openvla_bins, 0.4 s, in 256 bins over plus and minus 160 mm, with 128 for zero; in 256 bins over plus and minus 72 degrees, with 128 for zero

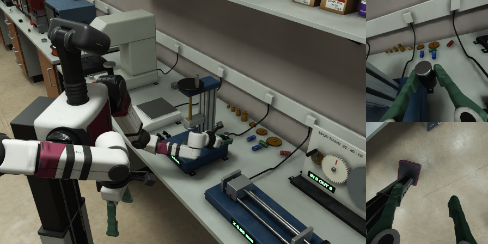R -162 238 908, 0 84 54, -18 53 -83, 100. L 202 79 1641, 69 3 72, 65 41 -64, 31. Camera 1099, 0 -84 -54

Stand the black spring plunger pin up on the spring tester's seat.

128 128 128 128 128 128 255 57 140 116 128 125 127 0
